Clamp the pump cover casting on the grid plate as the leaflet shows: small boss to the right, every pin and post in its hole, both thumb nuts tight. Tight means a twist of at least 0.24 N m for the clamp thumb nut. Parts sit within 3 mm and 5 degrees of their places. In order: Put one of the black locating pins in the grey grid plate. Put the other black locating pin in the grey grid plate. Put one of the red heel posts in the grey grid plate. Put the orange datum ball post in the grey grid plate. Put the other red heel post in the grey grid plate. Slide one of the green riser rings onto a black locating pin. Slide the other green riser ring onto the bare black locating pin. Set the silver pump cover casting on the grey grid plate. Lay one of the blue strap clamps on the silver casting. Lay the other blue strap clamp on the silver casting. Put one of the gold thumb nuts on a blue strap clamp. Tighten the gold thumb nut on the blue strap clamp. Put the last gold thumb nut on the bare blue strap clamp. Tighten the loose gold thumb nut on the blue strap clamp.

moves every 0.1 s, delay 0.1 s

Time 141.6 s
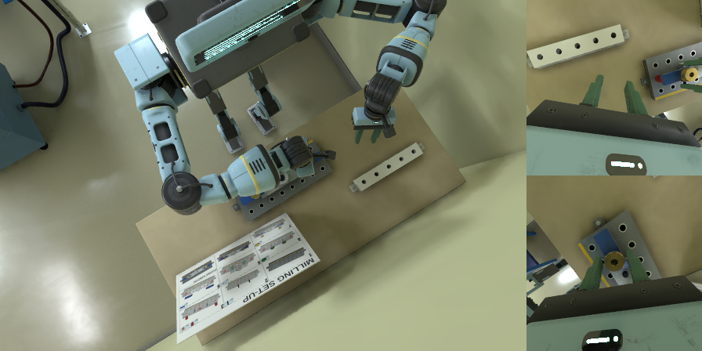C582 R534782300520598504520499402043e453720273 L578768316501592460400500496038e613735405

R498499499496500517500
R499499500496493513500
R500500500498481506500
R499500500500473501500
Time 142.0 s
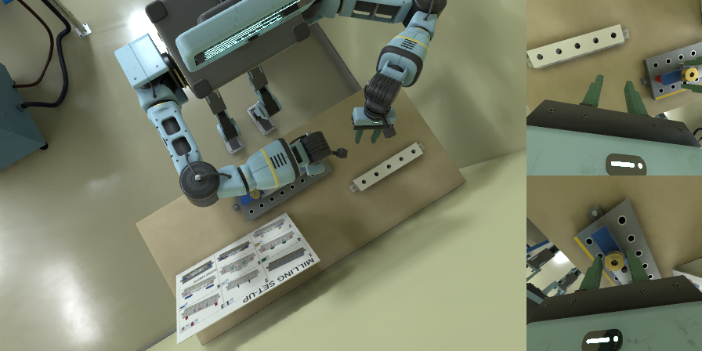C582 R533781300499600499528499404043e461718278 L578768316501592460400499496038e613735405

R499500500500470500500
R500500500500476500500e500500500
R501500500500489500500
hold
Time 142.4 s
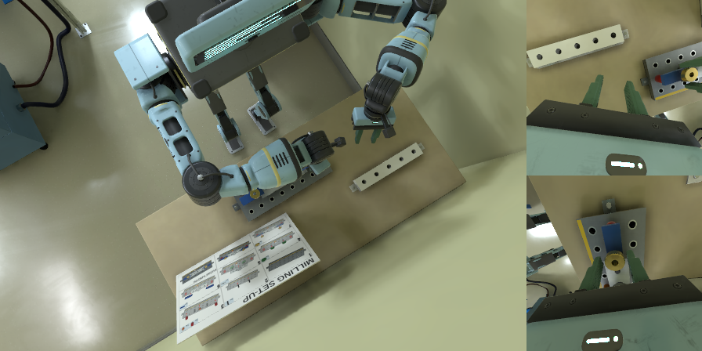C582 R533781300499600499561500421043e461719277 L578768316501592460400499496038e613735405

R500500500500500500500
hold
R500500500500500500460
R500500500500500500460
R500500500500500500460
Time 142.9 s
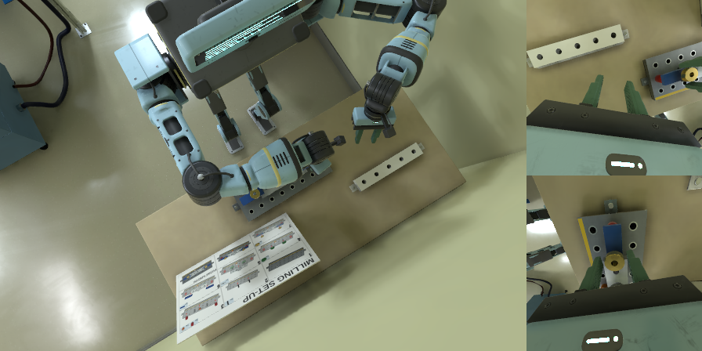C582 R533781300499600499561500421034e461719277 L578768316501592460400499496038e613735405

hold
R499500500500512500500
R499500500500533500500
R499501501500548500500
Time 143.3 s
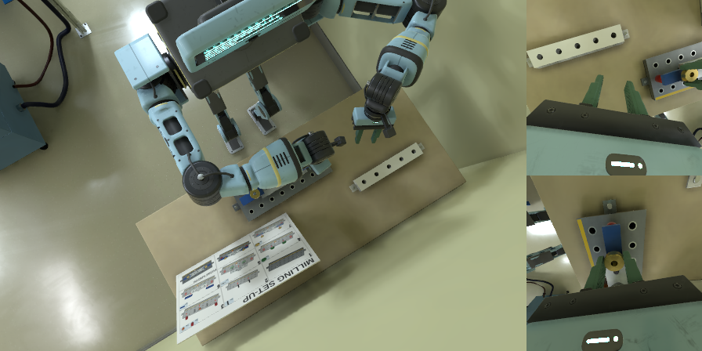C582 R533781300499600499542500409031e461718277 L578768316501592460400499496038e613735405

R499501501500553500500
R499501501500553500500e500491502
R499501501500554500500
R499501501500554501500
